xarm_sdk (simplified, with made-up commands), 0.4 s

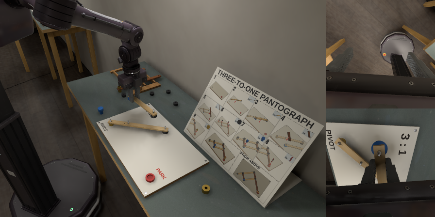R 148 -539 118, 1 0 -100, 88 -47 1, 19. L 429 291 355, 0 0 -100, 0 -100 0, 110. Base. Camera -608 -982 704, 74 31 -60, 38 -93 -1
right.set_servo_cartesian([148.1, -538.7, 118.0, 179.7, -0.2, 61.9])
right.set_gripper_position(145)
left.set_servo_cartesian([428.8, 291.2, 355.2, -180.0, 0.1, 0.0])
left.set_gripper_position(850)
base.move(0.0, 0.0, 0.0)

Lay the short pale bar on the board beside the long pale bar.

right.set_servo_cartesian([49.8, -565.9, 103.6, 179.7, 0.3, 87.4])
right.set_gripper_position(0)
left.set_servo_cartesian([429.0, 291.0, 355.3, -180.0, 0.1, 0.0])
base.move(-0.2, 0.0, 0.0)
